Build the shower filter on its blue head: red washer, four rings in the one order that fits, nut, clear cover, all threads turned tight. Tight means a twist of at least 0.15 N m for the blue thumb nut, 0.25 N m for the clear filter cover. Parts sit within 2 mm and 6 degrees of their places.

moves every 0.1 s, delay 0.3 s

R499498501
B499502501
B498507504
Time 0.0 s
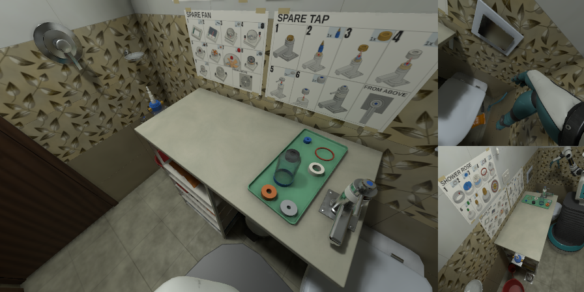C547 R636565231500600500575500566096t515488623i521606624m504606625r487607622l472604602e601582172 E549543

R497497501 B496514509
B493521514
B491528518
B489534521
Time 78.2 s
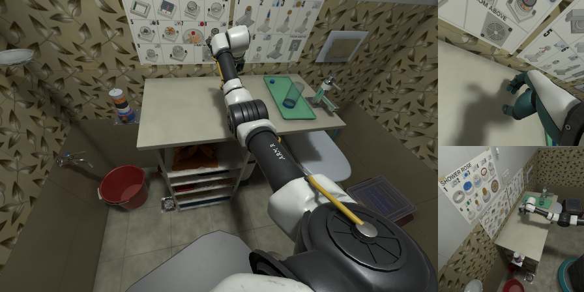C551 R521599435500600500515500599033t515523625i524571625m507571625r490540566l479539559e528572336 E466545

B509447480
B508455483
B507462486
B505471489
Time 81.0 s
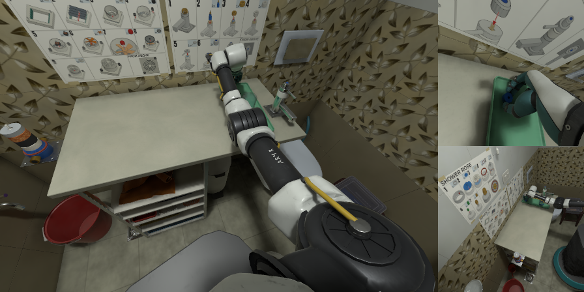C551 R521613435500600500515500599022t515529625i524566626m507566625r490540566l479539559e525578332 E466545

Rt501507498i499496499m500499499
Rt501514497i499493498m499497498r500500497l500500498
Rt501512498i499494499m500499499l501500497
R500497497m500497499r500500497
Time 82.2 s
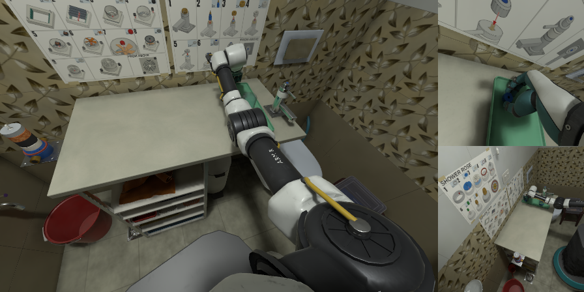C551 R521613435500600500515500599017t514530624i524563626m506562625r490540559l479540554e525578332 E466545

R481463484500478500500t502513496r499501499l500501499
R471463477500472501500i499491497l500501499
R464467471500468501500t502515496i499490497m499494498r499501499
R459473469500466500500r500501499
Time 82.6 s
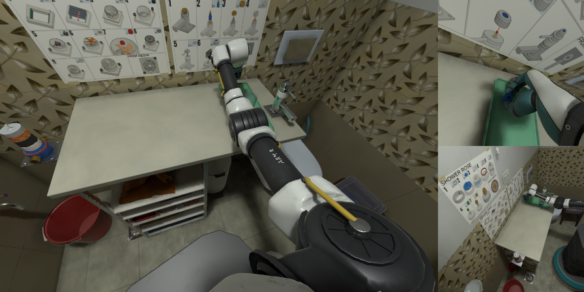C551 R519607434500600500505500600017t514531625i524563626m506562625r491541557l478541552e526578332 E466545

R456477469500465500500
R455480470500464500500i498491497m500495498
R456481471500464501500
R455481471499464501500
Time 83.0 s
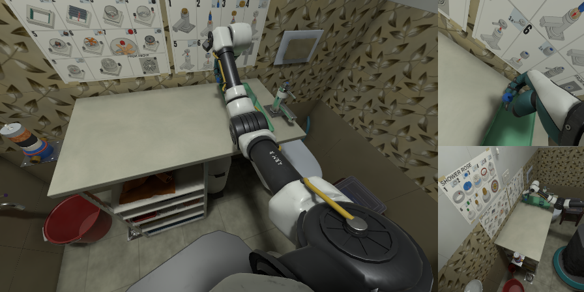C551 R506594424500600500464500593017t514531624i524563626m506562625r490542556l478542551e526581331 E466545

R454482472499465500500
R452482472499465500500
R452483472500466500500
R452484471500467501500
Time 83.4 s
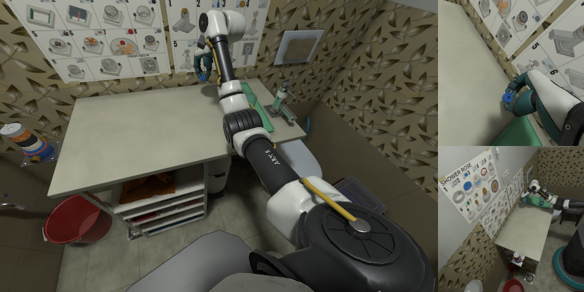C551 R488587413500600501423500564017t514531625i524563626m506562625r490542556l478542551e521578331 E466545

R453487471500470501500
R459490474500475500500
R469494479500482500500
R482497486500490500500
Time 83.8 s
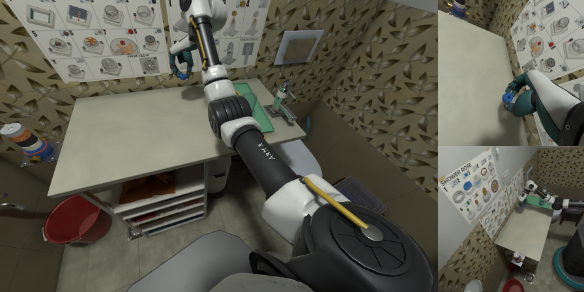C551 R467580401500600500401500516017t514531625i524563626m506562625r490542556l478542551e508565331 E466545

R492499493
hold
hold
hold
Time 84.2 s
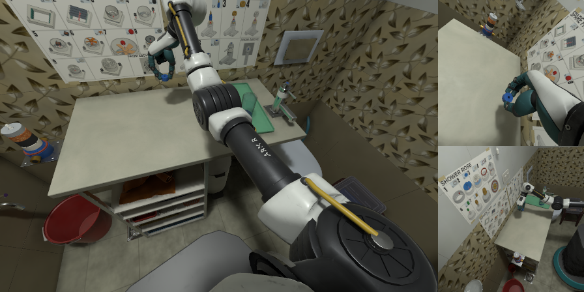C551 R456579394500600500400500493017t514531625i524563626m506562625r490542556l478542551e503560329 E466545

hold
B500507505
B501519512
R497497496500500500500 B501533521
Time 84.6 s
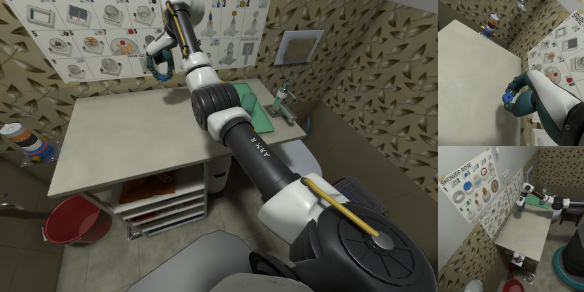C551 R456579394500600500400500494017t514531625i524563626m506562625r490542556l478542551e503560329 E466545

B501544529
R496497495 B501554535
B502560539
B501562540
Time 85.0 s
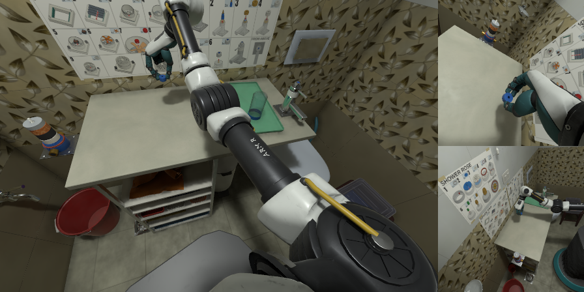C552 R454579393499600500400499494017t514531625i524563626m506562625r490542556l478542551e504560329 E466545

B501562541
B501558538
B501551534
B500542528
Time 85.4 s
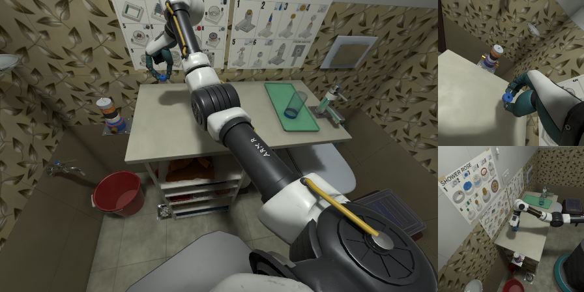C551 R456579394500600500400500494017t514531625i524563626m506562625r490542556l478542551e503560329 E466545

B500531521
B501518512
hold
Rt503515496i498490497m500496499r500501500
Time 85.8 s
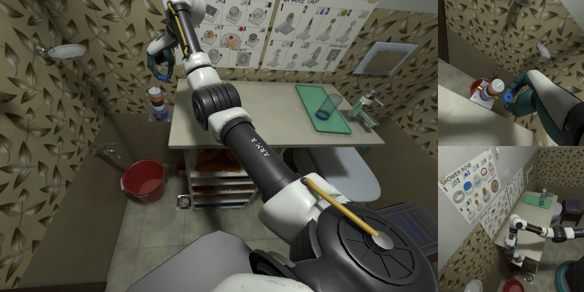C551 R456579394500600500400500494017t514531625i524563626m506562625r490542556l478542551e507560331 E466545

hold
hold
hold
hold
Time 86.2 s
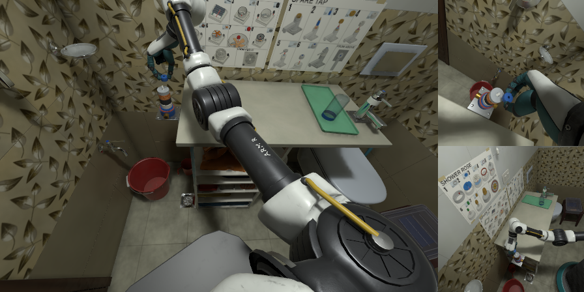C551 R456579394500600500400500494017t514531625i523563626m506562625r490543556l478542551e503560329 E466545

hold
hold
hold
hold
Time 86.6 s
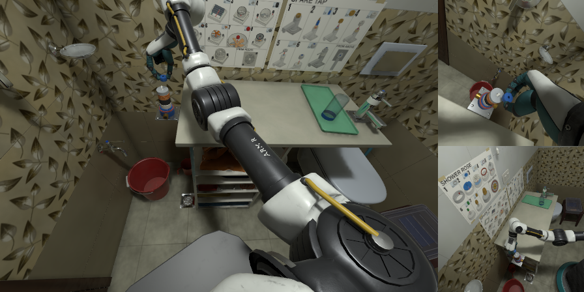C551 R456579394500600500400500494017t514531625i523563626m506562625r490543556l478542551e503560329 E466545

hold
R497499491
R494501485
R494505485
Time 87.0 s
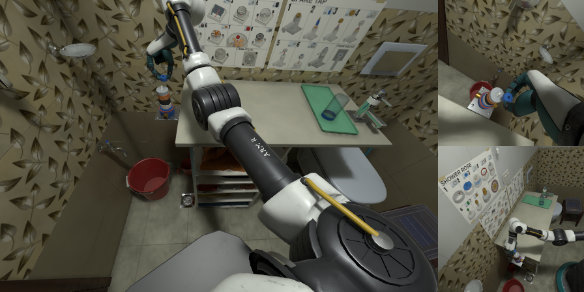C551 R456579394500600500400500494017t514531625i523563626m506562625r490543556l478542551e503560329 E466545

R496506490
R499504495
hold
hold
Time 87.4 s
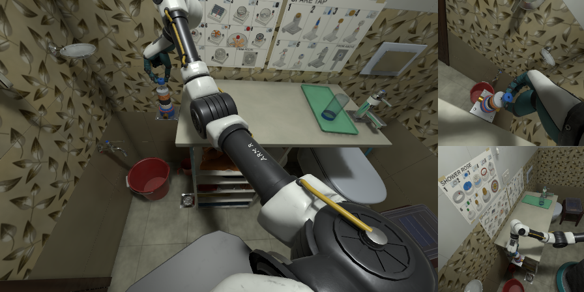C551 R454581390500600500400500494017t514531625i523563626m506562625r490543556l478542551e502567328 E466545

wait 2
R500499498
R500501498501500499500
R500503499
R499503499
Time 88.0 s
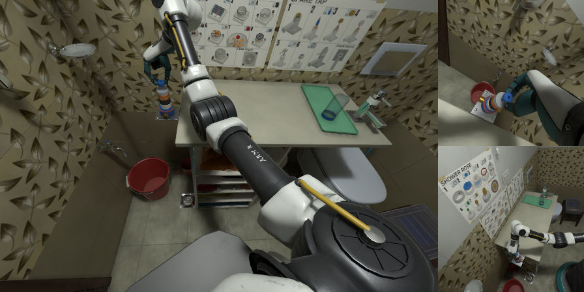C551 R454581390500600500400500494017t514531625i523563626m506562625r490543556l478542551e502567327 E466545

R500503498
R500504498
R500504498
R500503499
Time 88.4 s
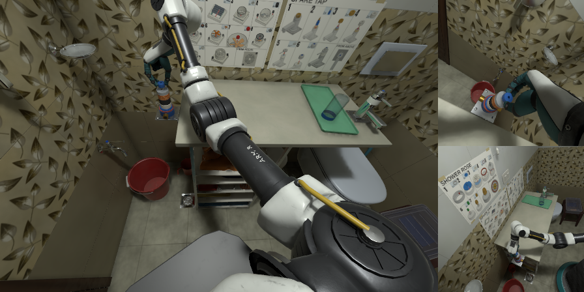C551 R454583390501600501400501494017t515531625i523563626m506562625r490543556l478542551e502568327 E466545

R500502498
hold
Rt501514496m500495498
hold
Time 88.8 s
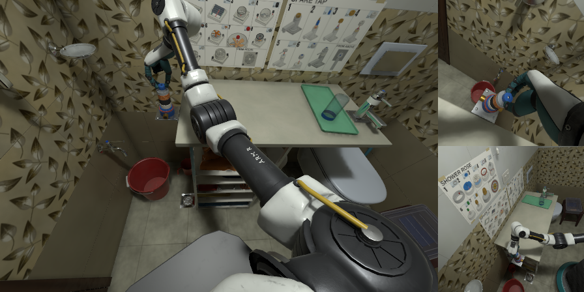C551 R454585390501600501400501494017t515531625i523563626m506562625r490543556l478542551e502570327 E466545

hold
R500499499500508500500t502522492i498486495m500492496
R500499499500517500500t503527489i498483494m499489495
R500499498500529500500t504528489
R500499498500539500500t504528489i497482493m499488495
R499499498501547500500
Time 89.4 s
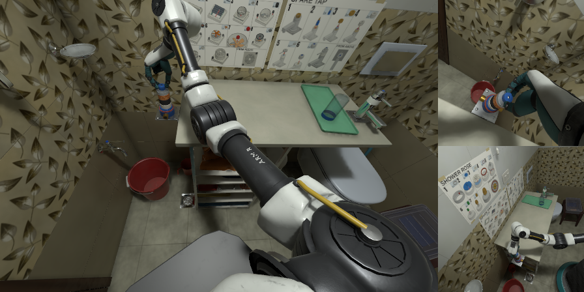C551 R454585390500600500400500501016t514531624i523563626m506561625r490543556l478542551e502573326 E466545

R499499498501551500500
R500499499500553500500
R500499499500554500500
R500499499500554499500
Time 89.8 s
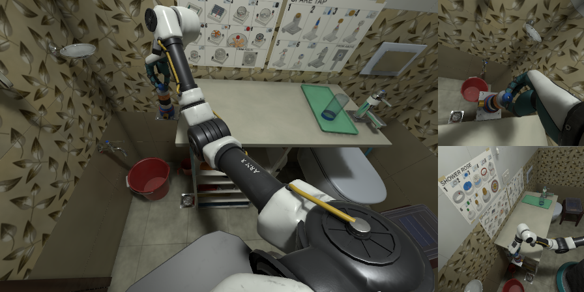C551 R454585390500600500415500553016t513531624i523563625m505561625r490543556l478542551e497584318 E466545

R499499499501554499500
R499499499501553499500
R500499499501553499500
R500499499500552499500
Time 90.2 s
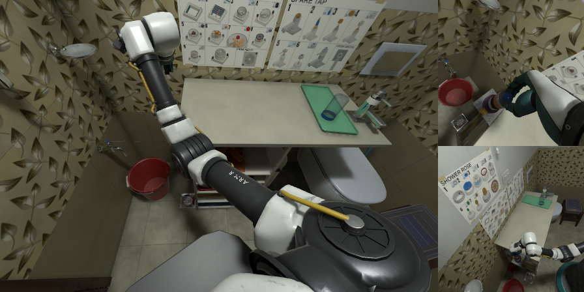C551 R454585390500600499474500597016t513531624i523562625m505561625r490543556l478542551e487585310 E466545

R500499499500549499500t506529489i498483494m500490496
R500499499501543500500
R500499499501535500500t506525491i498486495m500491496
R500499499500521500500t503511497i498494498m500496498
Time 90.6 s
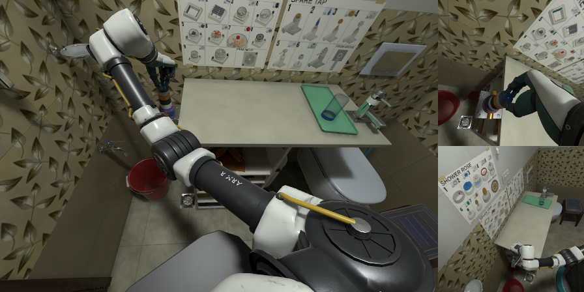C551 R454585390500600500545500589016t512531624i523562625m505561625r490543556l478542551e481574309 E466545

R501499499500506499500t501499500i499501500m499500500
R501499499500491500500t501497500i499503500m500502500
R500499498500481500500t501496500i500505500m500505500
R500499498499469500500t502494500i500509500m501509500r500498503l500499503
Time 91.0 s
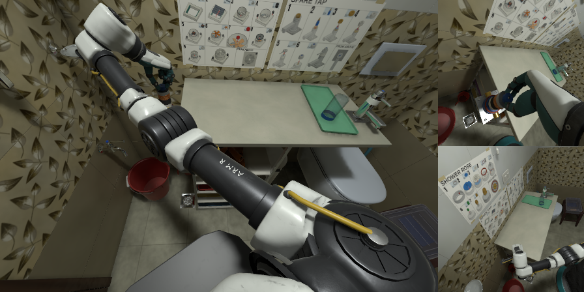C551 R454585390500600501576499565016t511530624i524562625m506561625r490543556l478542551e479563311 E466545

R500498498499459499500t503495500i500506500m501507500r500497504
R500498498500451500500t502498500i500503500r500498507l501498506
R500498498500448500500l500499503
R500497498500446500500r500500504l500500503
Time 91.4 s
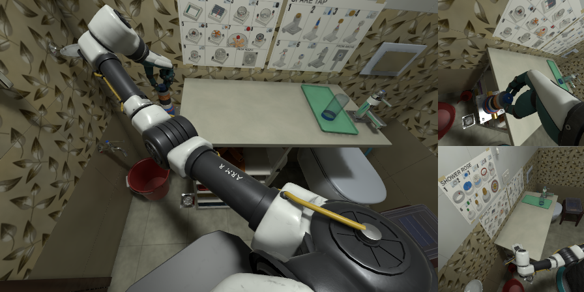C551 R454586390500600500559500581026t512525625i523567625m506566625r490543557l478542551e480572309 E466545

R500497499500445500500r500500502l500500502
R500498499501444500500t501501500r500500502
R500498498500444500500r500500502
R500498498500444500500l500500501
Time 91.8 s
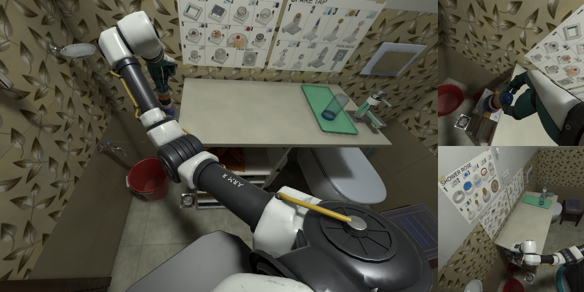C551 R454586389500600500492500600032t514523625i523570625m506570625r490541563l478540556e486584309 E466545

R500497498500444500500
R500497499499445500500t500506500i500495500m500496500l501499501
R500498498499449500500l501499501
R500498498499454500500i500495500m500496500
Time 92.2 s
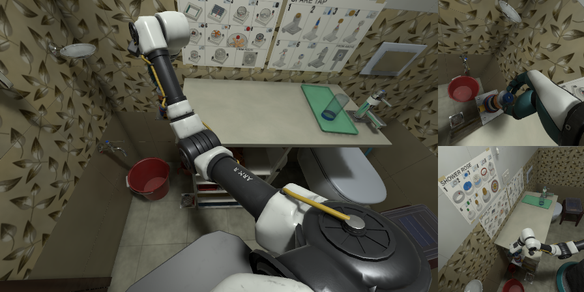C551 R454586389501600500424500565031t515524625i523570625m506570625r490540566l478540558e496585317 E466545

R500498498499463501500i500495500m500496500
R500497499500470501500t500499500i500495500m500496500
R501497498500479500500i501500500m500496501
R501497498500489500500i500500499m500495500
